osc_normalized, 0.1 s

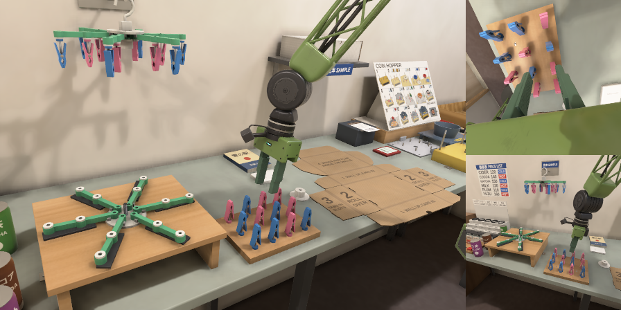R 727 -25 102, 12 10 -99, 64 -77 0, 43. Base. Camera 751 712 497, 8 -92 -40, -99 -11 7

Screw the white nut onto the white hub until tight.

[-0.099, -0.148, -0.029, -0.026, 0.015, 0.154, 0.17, 0.000, 0.000, 0.000]
